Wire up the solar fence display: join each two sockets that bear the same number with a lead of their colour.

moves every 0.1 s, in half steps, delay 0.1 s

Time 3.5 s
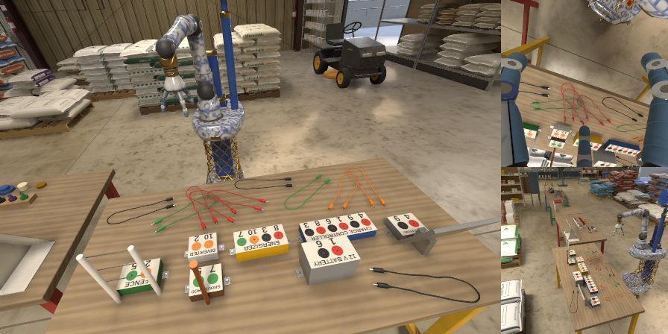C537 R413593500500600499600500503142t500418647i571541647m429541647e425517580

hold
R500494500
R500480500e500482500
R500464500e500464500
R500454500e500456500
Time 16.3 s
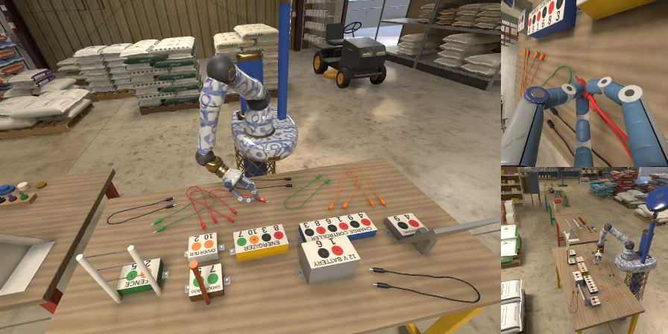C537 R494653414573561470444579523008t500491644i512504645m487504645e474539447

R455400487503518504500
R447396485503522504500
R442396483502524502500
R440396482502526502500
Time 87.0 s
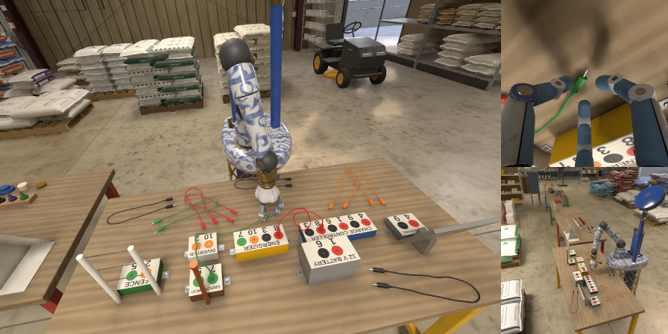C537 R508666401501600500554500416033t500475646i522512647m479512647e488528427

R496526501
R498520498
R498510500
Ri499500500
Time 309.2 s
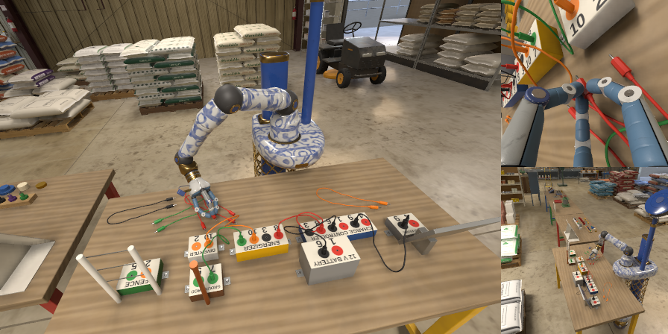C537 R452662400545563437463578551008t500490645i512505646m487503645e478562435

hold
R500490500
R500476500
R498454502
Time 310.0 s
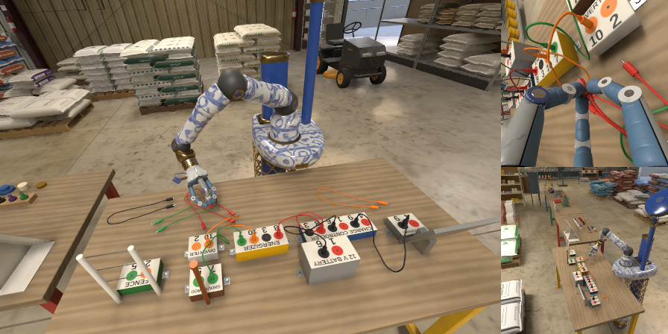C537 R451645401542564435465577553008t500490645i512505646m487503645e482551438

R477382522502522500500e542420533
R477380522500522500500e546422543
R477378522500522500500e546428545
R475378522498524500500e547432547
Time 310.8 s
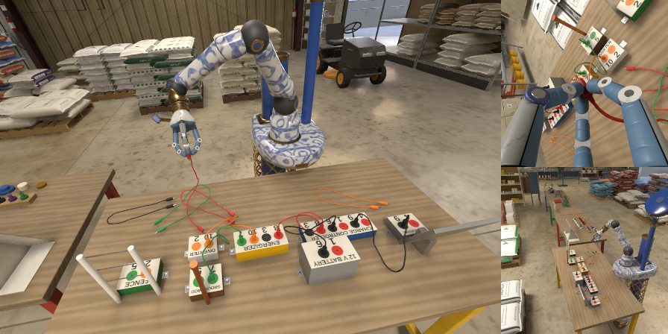C537 R441593410518563425485578561008t500490645i512505646m487503645e502520456

R495376505496516499500
R498382502498512498500
R500392502498510498500
R500406500
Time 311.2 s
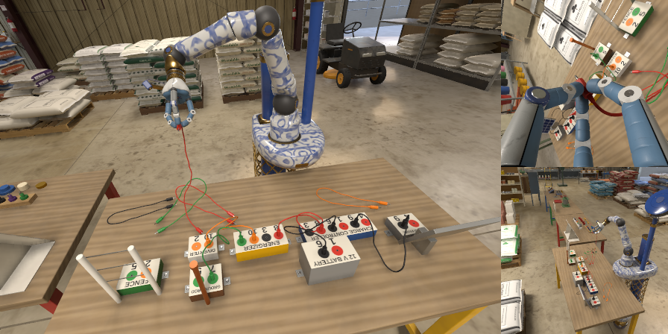C537 R439567411510561422493579561008t500490645i512505646m487503645e512512467

R500418500498504500500
R500430498
R500434498
R500434500e499500496
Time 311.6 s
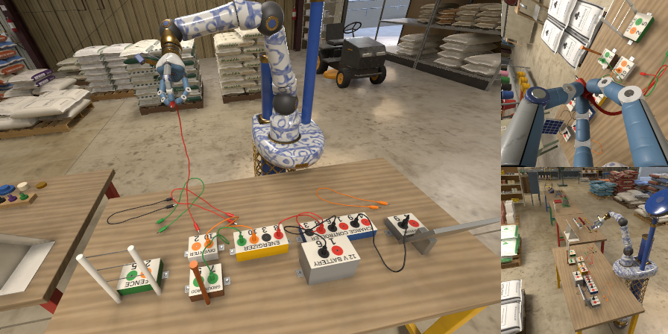C537 R440549411508561421494580560008t500490645i512505646m487503645e515509472

R500432500
R500432500
R498436500
R500450500
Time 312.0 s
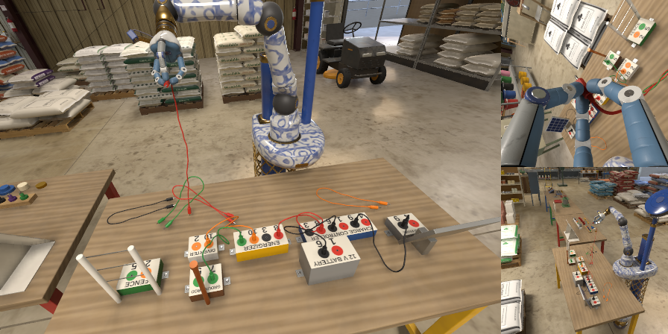C537 R439535411508561421494579560008t500490645i512505646m487504645e514509472

R500466500
R502482500
hold
hold
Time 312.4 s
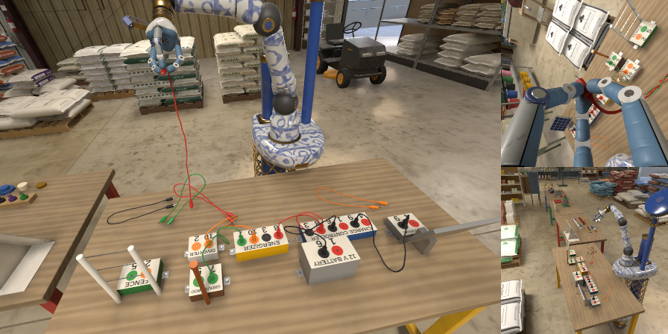C537 R440529411508560421494580560008t500490645i512505646m487504645e513510471

hold
hold
hold
hold
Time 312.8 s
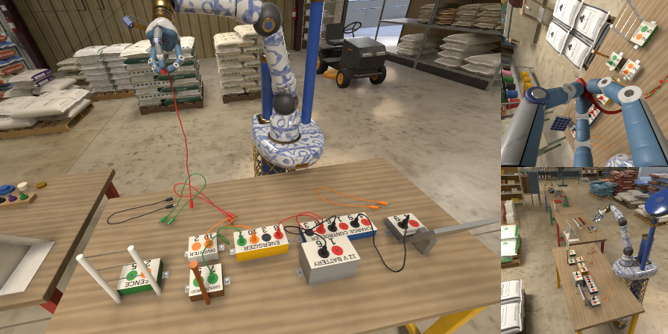C537 R440529411508560421494580560008t500490645i512505646m487504645e513510471

hold
R498492502
R499484504
R499472506
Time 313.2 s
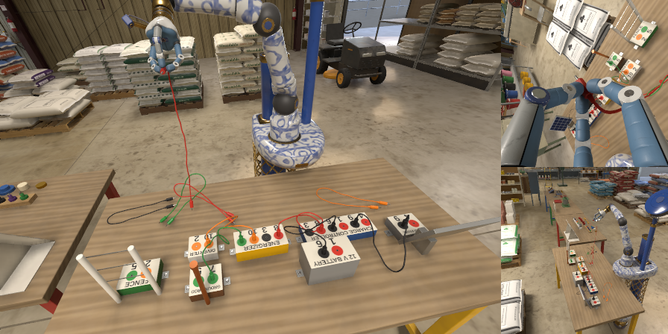C537 R439528412508560421494580560008t500490645i512505646m487504645e513510471

R499464506
R497458509
R498454511
R498452511m512497495
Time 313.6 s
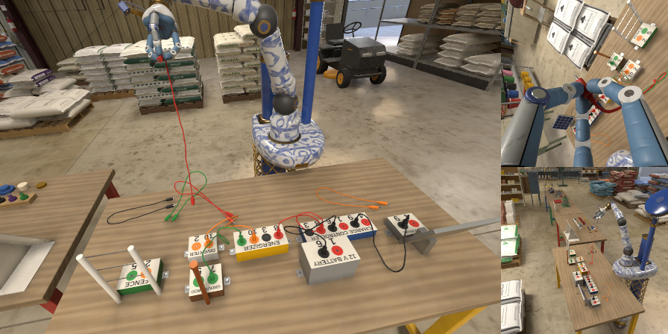C537 R439520413508560421494580560008t500490645i512505646m487504645e510511471

R498452511
R497456509
R497460509
R499470508
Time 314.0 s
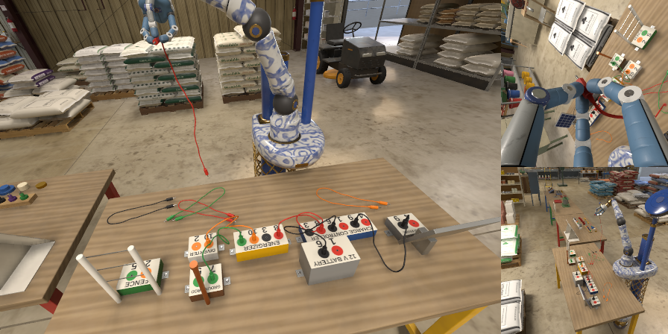C537 R439510415508561421494580560008t500490645i512505646m488504646e504513471

R499482506
R500490502
R500496500
hold
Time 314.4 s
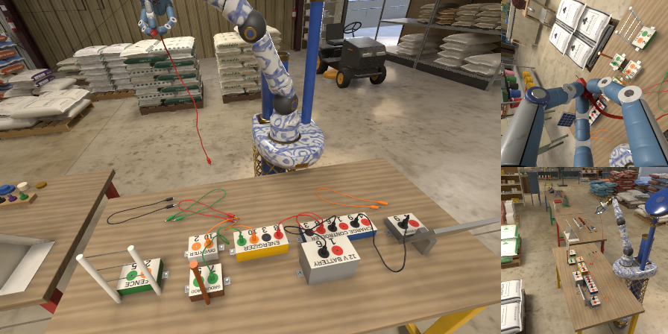C537 R439506416508560421494580560008t500490645i512505646m488504646e501514472

hold
hold
hold
hold
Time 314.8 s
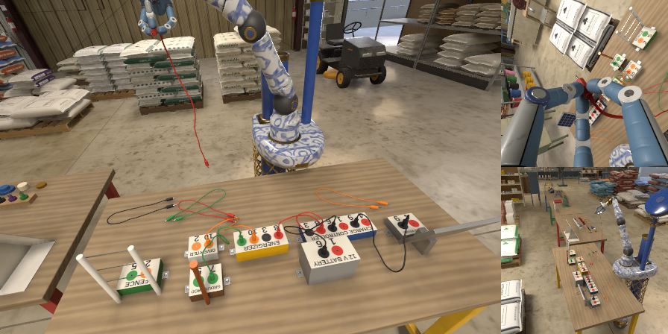C537 R439506416508560421494580560008t500490645i512505646m488504646e500514472

hold
hold
Rm512496494
hold
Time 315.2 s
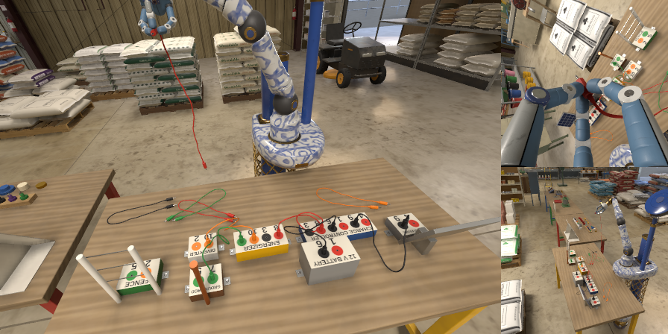C537 R439506416508560421494580560008t500490645i512505646m488504646e501514472

hold
hold
hold
hold
